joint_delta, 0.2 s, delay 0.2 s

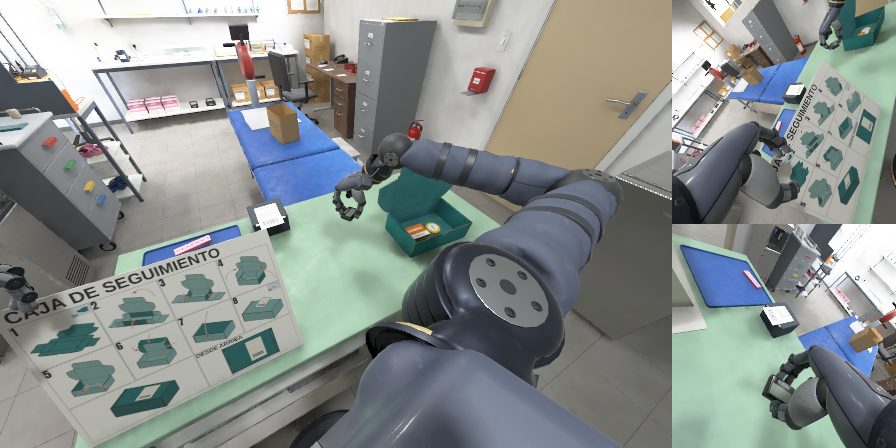R joints 100 107 -101 120 84 -57 7, 392 -466 174, -5 0 -100, 99 13 -5, 29, tips 15 24 124, 24 68 125, 6 68 125, -10 43 56, -22 42 51. L joints 103 50 -81 111 103 -67 3, 483 111 331, 0 0 -100, -50 86 0, 42, tips 15 -18 124, 24 -75 125, 7 -75 125, -10 -41 66, -21 -39 60. Torso joints 748. Base. Head -50 44. Camera 103 -63 603, 46 -55 -70, -77 -64 0

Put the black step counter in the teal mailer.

R500500500501499499501485t502519495i499490497m499491497r500500500l500500500 L500501500501500500500501t500500501i500500500m500500501l499500499 B500500389 E500500
